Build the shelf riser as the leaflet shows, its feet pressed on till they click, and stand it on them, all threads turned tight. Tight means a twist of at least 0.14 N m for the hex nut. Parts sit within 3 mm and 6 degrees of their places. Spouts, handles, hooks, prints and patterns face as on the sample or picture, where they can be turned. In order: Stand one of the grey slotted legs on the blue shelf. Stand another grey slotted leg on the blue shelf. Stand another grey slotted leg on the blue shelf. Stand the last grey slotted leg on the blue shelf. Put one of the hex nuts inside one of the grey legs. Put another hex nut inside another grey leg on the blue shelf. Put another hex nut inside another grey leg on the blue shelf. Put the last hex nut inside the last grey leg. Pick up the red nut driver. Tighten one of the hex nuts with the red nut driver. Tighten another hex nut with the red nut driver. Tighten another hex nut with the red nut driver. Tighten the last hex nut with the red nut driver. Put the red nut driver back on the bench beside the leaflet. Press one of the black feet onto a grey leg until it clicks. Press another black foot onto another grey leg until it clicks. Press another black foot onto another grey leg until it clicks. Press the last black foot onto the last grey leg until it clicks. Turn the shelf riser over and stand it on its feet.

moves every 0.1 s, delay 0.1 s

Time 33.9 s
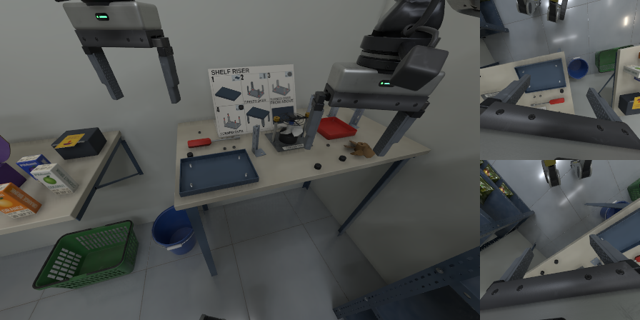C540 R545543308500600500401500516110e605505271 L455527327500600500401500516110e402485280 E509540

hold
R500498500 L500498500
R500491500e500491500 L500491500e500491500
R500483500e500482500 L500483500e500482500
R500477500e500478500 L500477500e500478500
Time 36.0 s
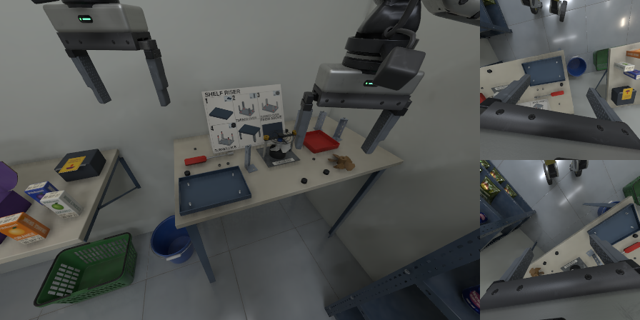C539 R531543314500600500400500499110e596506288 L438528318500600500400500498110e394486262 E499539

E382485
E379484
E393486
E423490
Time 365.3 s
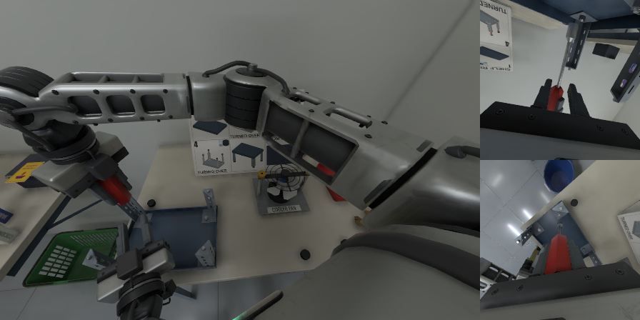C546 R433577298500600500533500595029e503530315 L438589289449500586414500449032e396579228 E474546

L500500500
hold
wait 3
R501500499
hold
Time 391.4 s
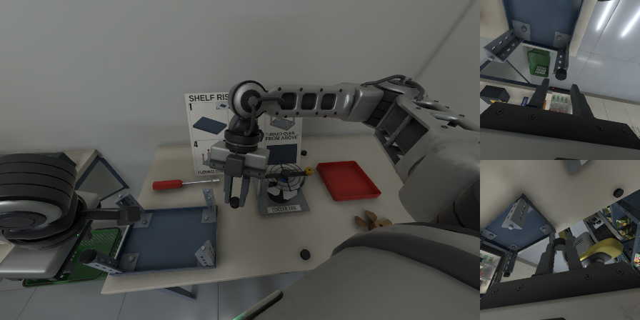C546 R491581297489591459596499472022e566538328 L422584272458591497507500400042e383517242 E474546

R449495507501503500500
R449497507500503500500
R449498507500504501500
R450499507500504501500
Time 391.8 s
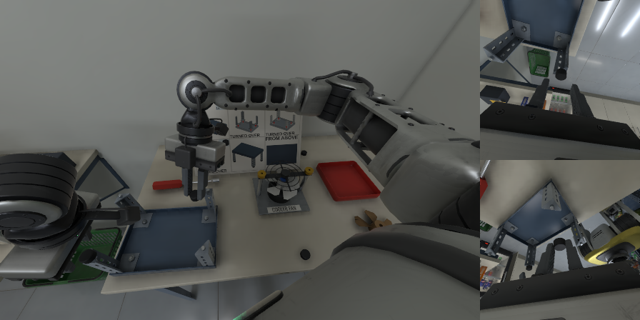C546 R465579300486591460594499466022e544537330 L422584272458591497507500400042e383517242 E474546

R450499507500504501500
R449500507501503501500
R449502507501503500500
R450503508500504500500
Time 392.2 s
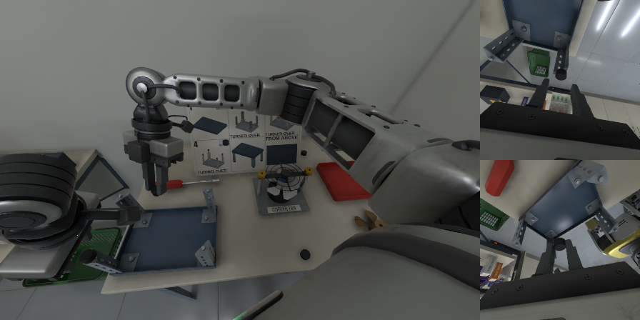C546 R442579303485591461592499462022e523536326 L422584272458591497507500400042e383517242 E474546

R452504508500504501500
R458504507501503501500
R465504506501502501500
R476504504
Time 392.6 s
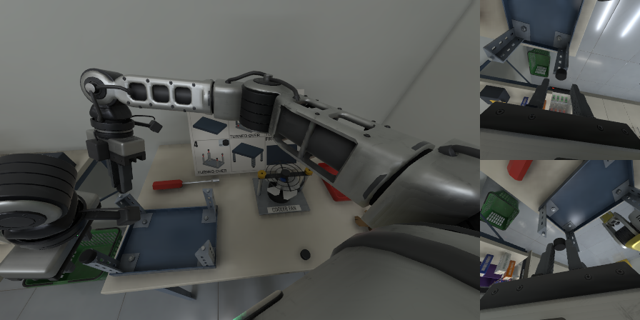C546 R425580305483591461591499458022e504534316 L422584272458591497507500400042e383517242 E474546

R487503503500501501500
R495501503
hold
R500500501
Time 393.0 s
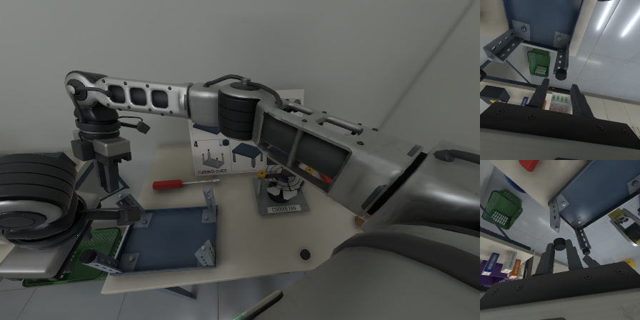C546 R420581306482590462590500457022e501534313 L422584272458591497507500400042e383517242 E474546

hold
hold
R500503500
R500506501
R500510501
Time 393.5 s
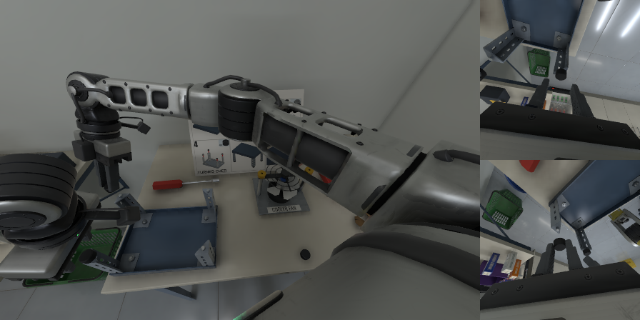C546 R420582306482590462590500457022e501535313 L422584272458591497507500400042e383517242 E474546

R500514501500501500500
R500515500
R500513500
R500510500
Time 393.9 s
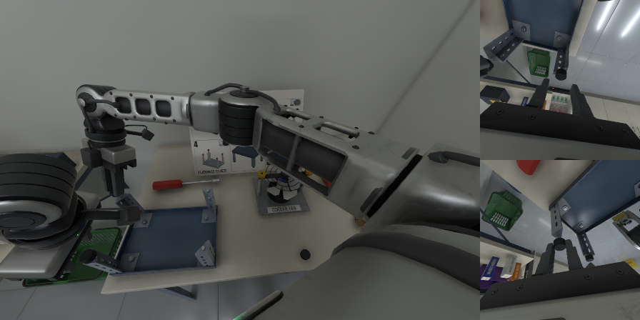C546 R420588307481590462590500456022e501538313 L422584272458591497507500400042e383517242 E474546

R500507500
R500504501
R500504501
hold
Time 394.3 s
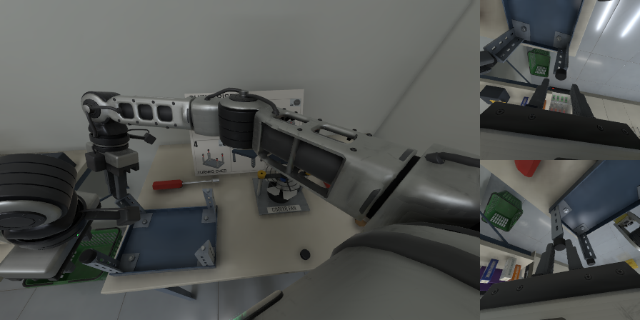C546 R420590307481590462590500456022e501539313 L422584272458591497507500400042e383517242 E474546

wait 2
R500501500
R500503501
R500505501
R500506501
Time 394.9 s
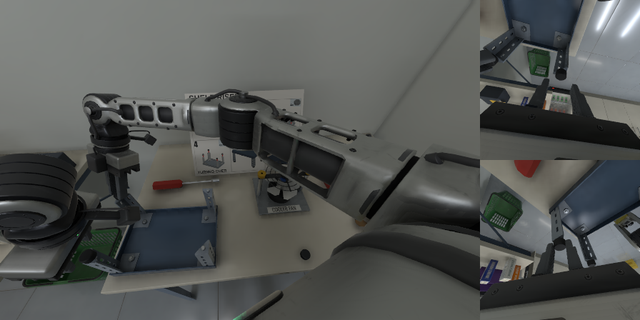C546 R420591307481590461590500456022e500540313 L422584272458591497507500400042e383517242 E474546

R500508501
R500511501
R500512501501500499500
R499513501
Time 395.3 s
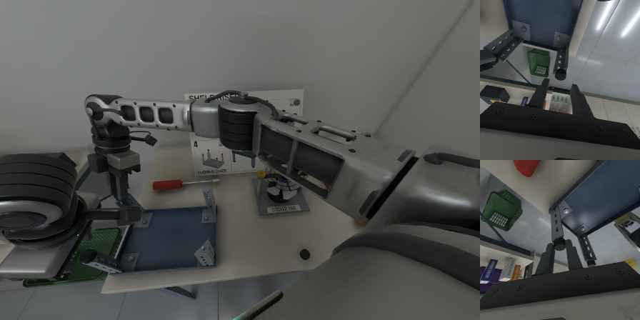C546 R420591307481590461590500456022e500540313 L422584272458591497507500400042e382517242 E474546

hold
hold
R500509501
R500505501
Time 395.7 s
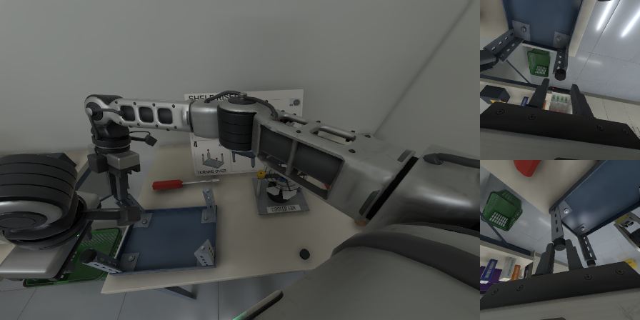C546 R420591307481590461590500456022e500540313 L422584272458591497507500400042e383517242 E474546

R499502501
R499500501
R499498501
hold
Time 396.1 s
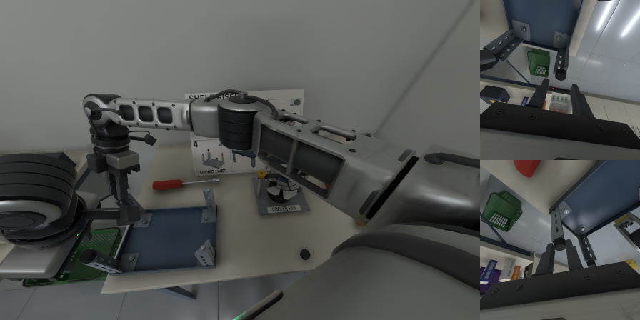C546 R420591307482591462590500456022e500539313 L422584272458591497507500400042e383517242 E474546

hold
L496500498
R499499501500500500520 L490499495
L483499492
L477499489
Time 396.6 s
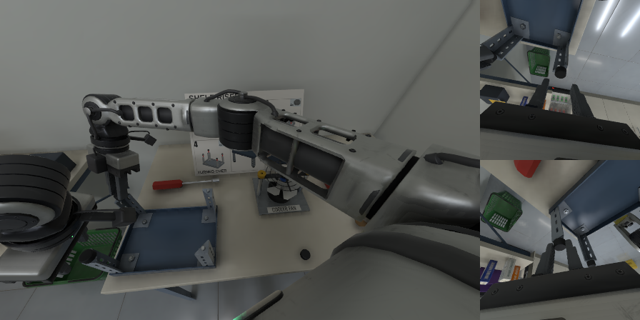C546 R420591307482591462590500456042e500539312 L418584270458591497507500400042e380517236 E474546

R500501499 L474498488
R500500499 L476498488e491501468
R501496500 L482499491e494498475
R501491500 L488499495e497500484
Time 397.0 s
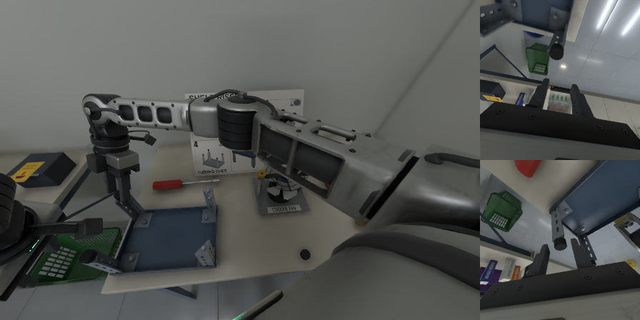C546 R420590307482591462590500456042e500539313 L408583265458591497507500400042e376518222 E474546

R504485497 L494500497
R508480493
R518479487
R528480483
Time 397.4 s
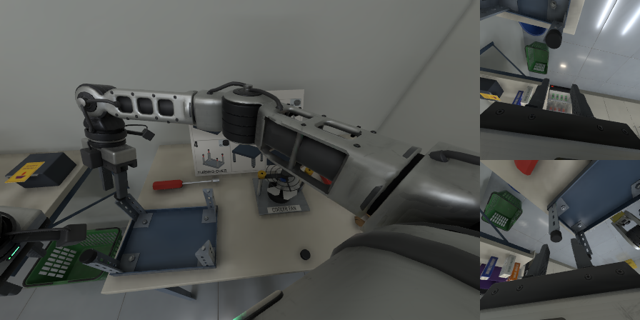C546 R424582303482591462590500456042e506536317 L406583264458591497507500400042e376518220 E474546

R537484484
R544487488500501500500
R547489493500502500500
R548491498500503499500
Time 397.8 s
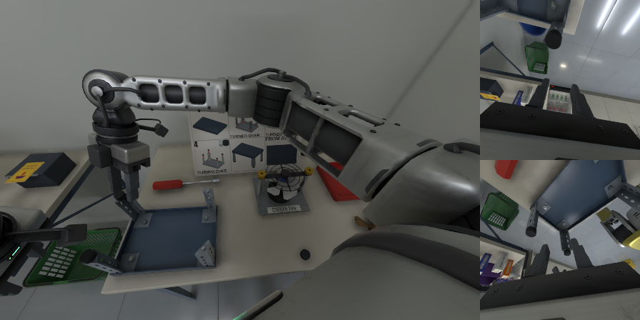C546 R442576298480591463589501455042e524534327 L406583264458591497507500400042e375518220 E474546

R549493503500505499500
R549495507500507499500
R549497510500509498500
R548497511500509498500
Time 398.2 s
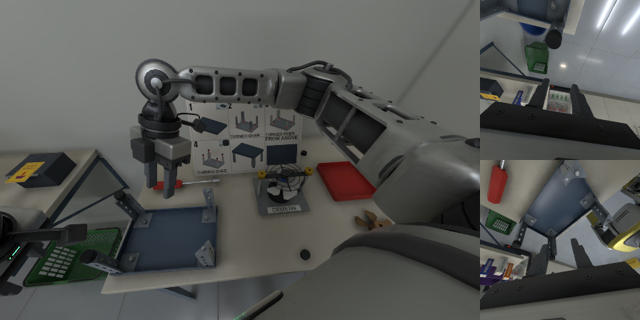C546 R464574301478591466584500445042e546533331 L406583264458591497507500400042e375518220 E474546

R548498513500509499500
R548499515501509499500
R547500516501509499500
R546501517500509499500
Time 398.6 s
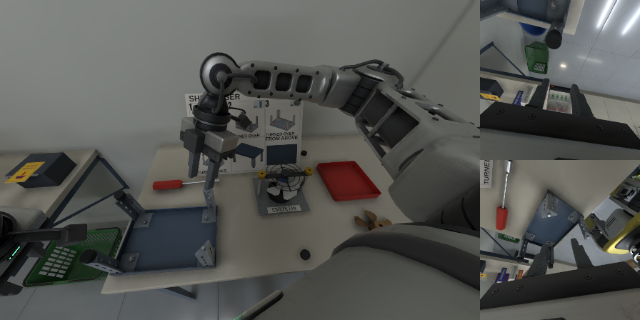C546 R482573306474592470576500435042e570533327 L406583264458591497507500400042e375518220 E474546

R546502518500509499500
R545502519500509499500
R544503520500509499500
R544503521500509500500
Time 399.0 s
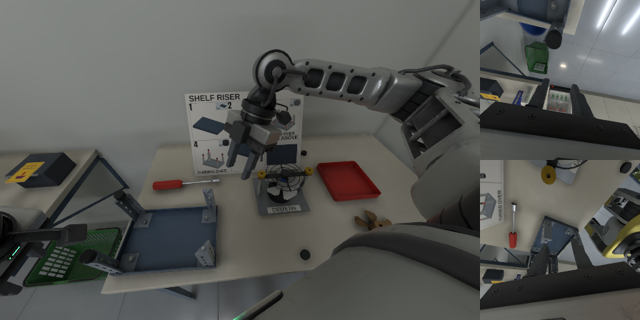C546 R505574315471592475565500424042e591533317 L406583264458591497507500400042e375518220 E474546

R544504522500510500500
R543505523500510500500
R542506524500509500500
R542507525500509500500
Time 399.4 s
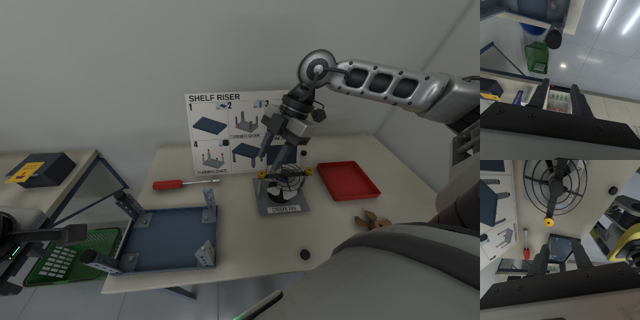C546 R524576325467592479553500415042e606531303 L406583264458591497507500400042e375518220 E474546

R542508526500509500500
R541509527500509500500
R539510528500509500500
R538512528500510500500
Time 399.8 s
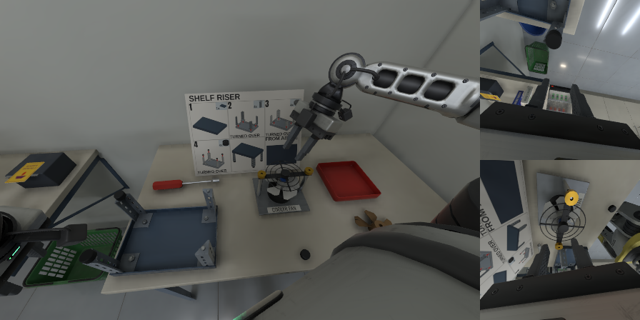C546 R543580337463592484541500409042e613530294 L406583264458591497507500400042e375518220 E474546

R537513529500510500500
R536514531500509501500
R534517532500509501500
R531519533500509501500
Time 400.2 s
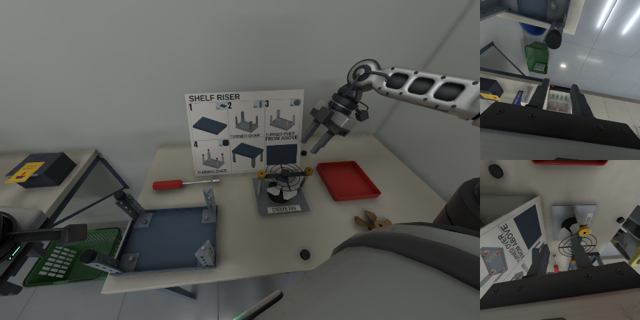C546 R557585349460591488528500404042e613530293 L406583264458591497507500400042e375518220 E474546

R527521534500507500500
R524524535500505500500
R518527536
R512530536e475512531
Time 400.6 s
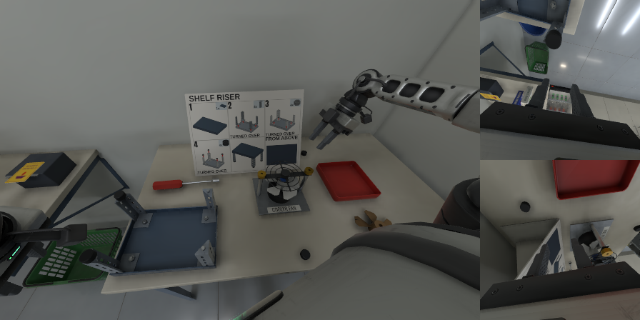C546 R570597366458590492519500402042e607534301 L406583264458591497507500400042e375518220 E474546

R505531533
R500528530 L500500500
R497523521
R495516514
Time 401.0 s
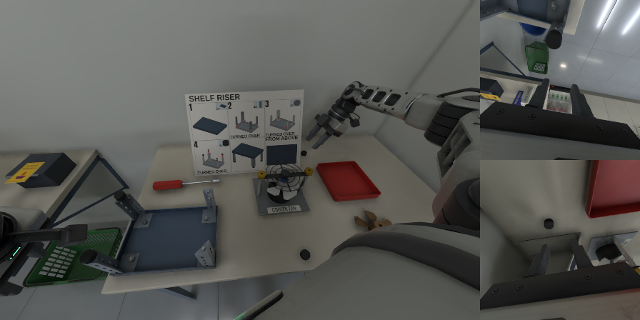C546 R571609379458591492519500402042e595541313 L406583264458591497507500400042e375518220 E474546

R496507507
R498502502
hold
hold
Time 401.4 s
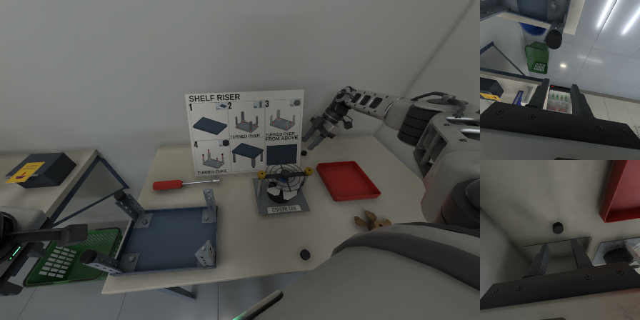C546 R570611381459591492519500402042e592542315 L406583264458591497507500400042e375518220 E474546

R500503500
R501508500
R501514500
R501518500
